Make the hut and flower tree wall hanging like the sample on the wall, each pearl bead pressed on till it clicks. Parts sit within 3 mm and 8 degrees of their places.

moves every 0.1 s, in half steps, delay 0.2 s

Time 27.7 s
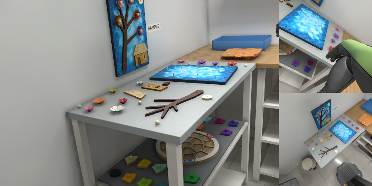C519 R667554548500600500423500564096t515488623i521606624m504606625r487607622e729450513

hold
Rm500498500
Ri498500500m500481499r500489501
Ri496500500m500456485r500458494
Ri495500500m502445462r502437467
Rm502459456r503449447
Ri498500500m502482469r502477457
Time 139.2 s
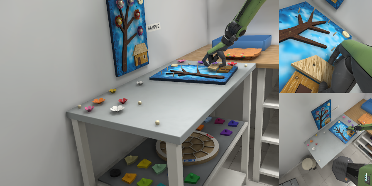C519 R589594585500600499413500550027t516518607i516576607m507545562r490542556e637486543

hold
hold
hold
Rt500508498i501492498
Rt500500499i500499500
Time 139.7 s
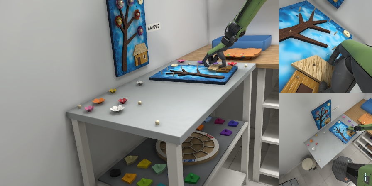C519 R589595584500600499413501549027t516518607i516576608m507545562r490542556e637487543

Rt500498500i500501500
Rt500497501i500502501
Rt499496504i499503504
Rt499496504i499504505
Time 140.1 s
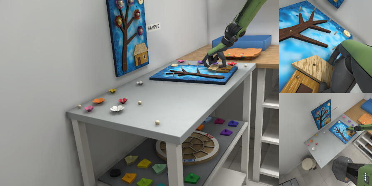C519 R589595584500600499413501549029t516518607i516578608m507545562r490542556e637487543

Rt499496504
Rt500494504i500501501
Rt500493505
Rt500492505
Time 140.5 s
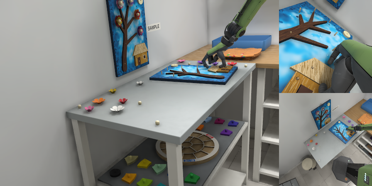C519 R589594584500600499413501549032t515516609i515582613m507545562r490542556e637486544

Rt500491504
hold
Rt501490503
R506506502t501489502
R506494502e498496493
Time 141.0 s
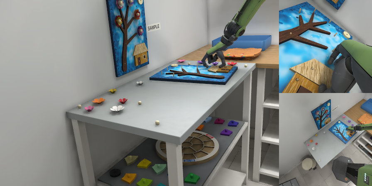C519 R588594584500600499413501549032t514516612i515582613m507545562r490542556e637486544

R504482501t501489501e498484490
R500474500t501497500m500499502r500499502e497478492
R498480499t500504499m500499506r500499505e497484497
Rt500506499r500499505
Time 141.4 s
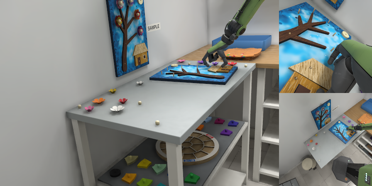C519 R589592585500600498413501549042t515506613i515582613m507545562r490542556e637483544

Rt499505499m500500506r500499506
Rt500503499m500500506r500499505
hold
R500500500m500500503r500500502
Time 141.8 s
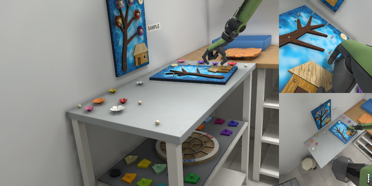C519 R589589584500600499413500550037t515511612i515582613m507544569r490541562e637481543

Rt500499501i500501502
Rt501495507i499507508
Rt501487511i499515511
Rt499480510i500517509
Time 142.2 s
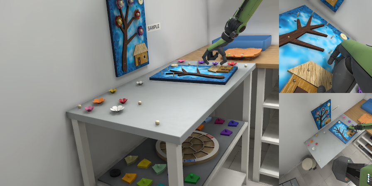C519 R589589584500600499413500550036t515512612i515582613m507544574r490540566e637481543

Rt500483505i501512504m500500501
Ri501508499
Rt500496499i501503499
Rt499498499
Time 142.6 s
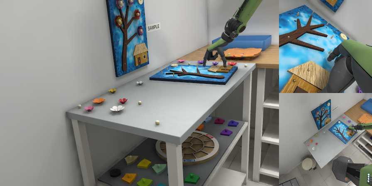C519 R589590585500600499413500550066t515492624i514602625m507544574r490540566e637481543

hold
hold
R520474517494512495500t500511501i500494500
R541448533489524488500t500517501i500488500
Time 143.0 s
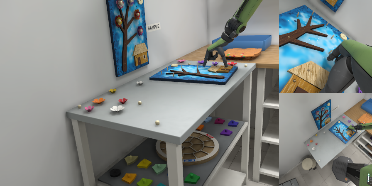C519 R589589584500600499413500550069t515488623i515602625m507544575r490540566e637481543

R545442537488530487500t500516501
R539450528488532487500t500502500i500497500
R531458522492532488500t500510500i500491500m500500499
R528464519494532489500t500503500i500495500m499500500
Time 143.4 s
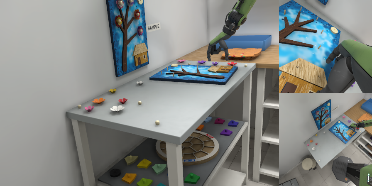C519 R596581589506600492421509561049t515503624i515591625m507544575r490540566e638470550

R528472519497534492500t500511500i500491500m500500499
R526478522501534496500t500499500i500501500m500499500
R523486528504534498500
R522490532507534501500
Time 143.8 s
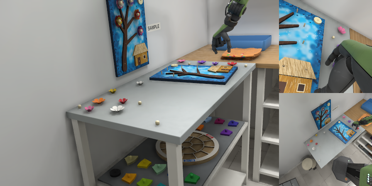C519 R602574594510598486439518577040t515509624i515584625m506544574r490540566e636458556

R528496538511534502500
R534500540513532503500
R540510540515532505500
R542520534513532506500m500501500
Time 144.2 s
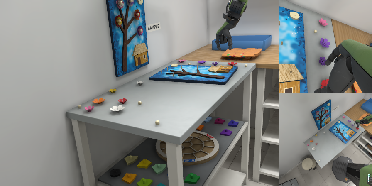C519 R608572601507599488461513591041t515508624i515586625m506543574r490540566e635456557

R546536524513532506500
R548546512510530504500
R530536502507520501500
R510514501
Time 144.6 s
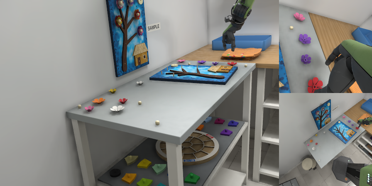C519 R616576609501600497483503598042t515508624i515586625m506544574r490540566e639465552

hold
hold
R500500500
R500508500e502508501
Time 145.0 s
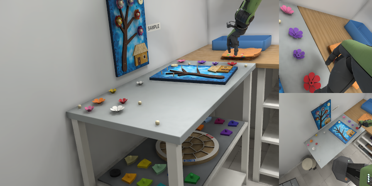C519 R620580609500600500492500600042t515508624i515586625m506544574r490540566e640471548

R500522500e502522501
R498530499e502530501
R500526500e500526500
R500514500e500514500
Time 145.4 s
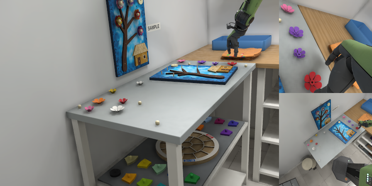C519 R620583609500600500492500600042t515508624i515586625m506544574r490540566e640474548

hold
hold
R534498498500510500500
R562500498499520502500
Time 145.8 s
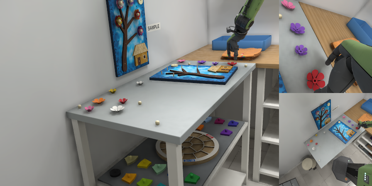C519 R620586609500600500491500600042t515508624i515586625m506544574r490540566e640477548

R551500499500516500500
R518500500500506500500
hold
hold
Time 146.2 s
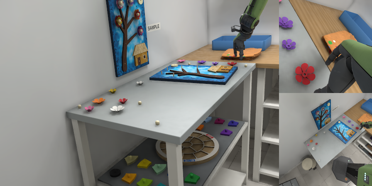C519 R628586609500600500500500600042t515508624i515586625m506544574r490540566e643476547

hold
hold
B500500504
B500500514
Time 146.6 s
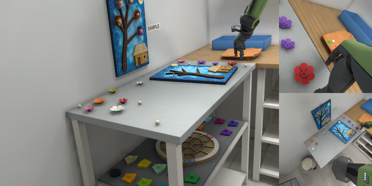C519 R629586609500600500501500600042t515508624i515586625m506544574r490540566e643477547

B500500523
B500500521
hold
hold
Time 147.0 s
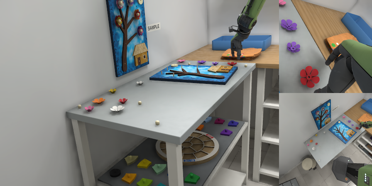C519 R623586609500600500498500600042t515508624i515586625m506544574r490540566e639477548

hold
hold
hold
hold
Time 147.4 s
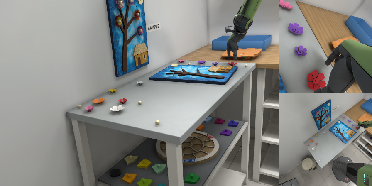C519 R620586609500600500496500600042t515508624i515586625m506544574r490540566e637476548

hold
hold
R500516500500496500500
R499532501500494500500
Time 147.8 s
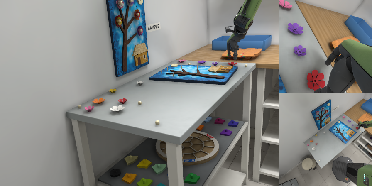C519 R620586609500600500496500600042t515508624i515586625m506544574r490540566e637477548

R500536500500496500500
R500530500501496499500
R500524500
R500516500
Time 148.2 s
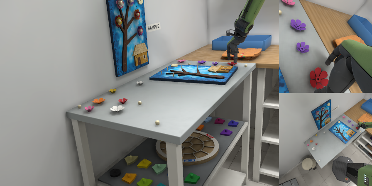C519 R620590609500600500493500600042t515508624i515586625m506544574r490540566e635483545

R500508500
hold
hold
Rt500504500i500495500
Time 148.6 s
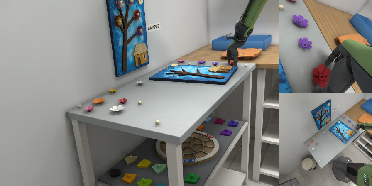C519 R620595609500600500492500600042t515508624i515586625m506544574r490540566e632489542

Rt500505500
Ri500495500
Rt500504500i500495500
Rt500503500i500495500
Rt500503500i500495500
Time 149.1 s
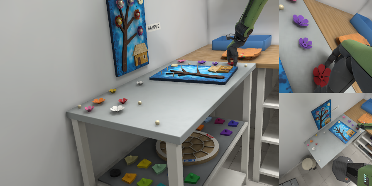C519 R620595609500600500492500600036t515512624i515581625m506544574r490540566e632489542

Rt500504500i500495500
Rt500504500i500495500
Rt500504500i500495500
Rt500501500i500498500
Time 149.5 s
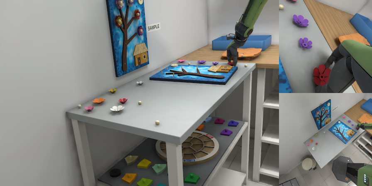C519 R620595609500600500492500600029t515515624i515575625m506544574r490540566e632489542

Rm500500499r500500499
Rm500500498r500500498
Rt500502500i500499500
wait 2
R500488500
R497474500500502500500
R479454502501500501500
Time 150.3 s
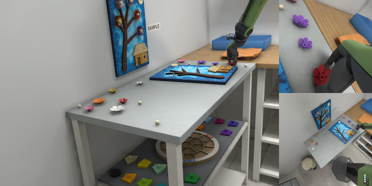C519 R620595609500600500492500600028t515516625i515574626m506544572r490540564e632489542

R456442499500496503500
R432448496499488501500
R416462492499482501500
R409472488500478500500
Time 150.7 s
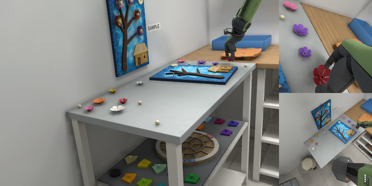C519 R616587610500600500491500600028t515516625i515574626m506544572r490540564e635478548

R408474483500476500500
R408474480500476500500
R409474476501476501500
R412474471499476501500
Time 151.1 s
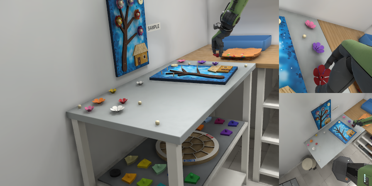C519 R597580607499600500476500597028t515516625i515574626m506544572r490540564e630470555

R414472465499476501500
R416472461500476500500
R420472456500474500500
R423472451500474500500
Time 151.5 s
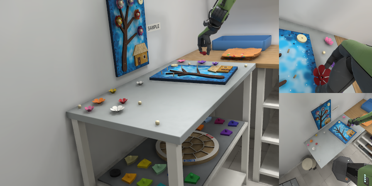C519 R578574601499600500459499591028t515516625i515574626m506544572r490540564e624464559

R425472445500474500500
R428472439499474499500
R438472440499474499500
R463484461501484499500
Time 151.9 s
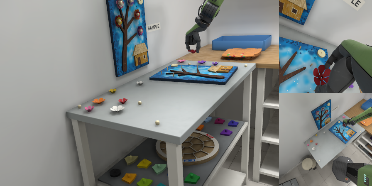C519 R564569592499600500445499584028t515516625i515574626m506544572r490540564e616459562

R487494485500494500500
hold
hold
hold
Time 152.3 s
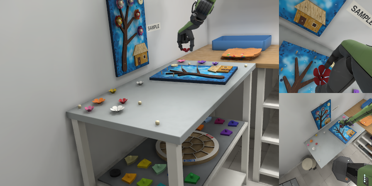C519 R553564582500600500433500575028t515516625i515574626m506544572r490540564e611455564

hold
R500500500 B500500505
B500500519
B500500535
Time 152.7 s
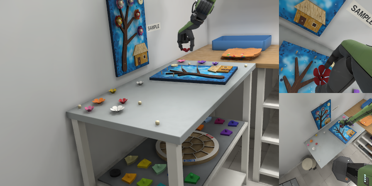C519 R553564582500600500433500574028t515516625i515574626m506544572r490540564e611455564

R496498499 B500500543
B500500538
B500500521
R504500499
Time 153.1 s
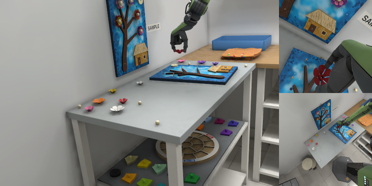C519 R544564578500600500428500570028t515516625i515574626m506544572r490540564e600455562

R507500502
hold
hold
hold
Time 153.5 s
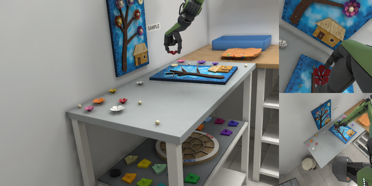C519 R536564573500600500425500566028t515516625i515574626m506544572r490540564e595455561

R499500498
hold
hold
hold
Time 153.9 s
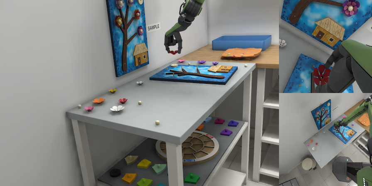C519 R536564573500600500425500566028t515516625i515574626m506544572r490540564e596455561

hold
R499502498
R500512500e500514500
R500530500e500530500
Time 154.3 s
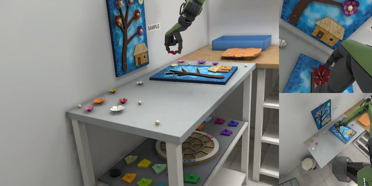C519 R536564573500600500425500566028t515516625i515574626m506544572r490540564e596455561

R500546500e506550498
R497554500e517564496
R499556498e519566495
R499552498e510558497
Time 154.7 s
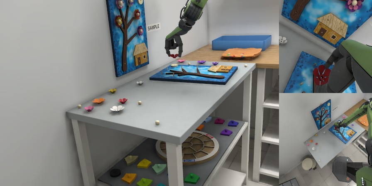C519 R537570573500600500425500566028t515516625i515574626m506544572r490540564e597461561

R499544498e498542501
R497532500e474518506
R497516500e477504506
Re488498502
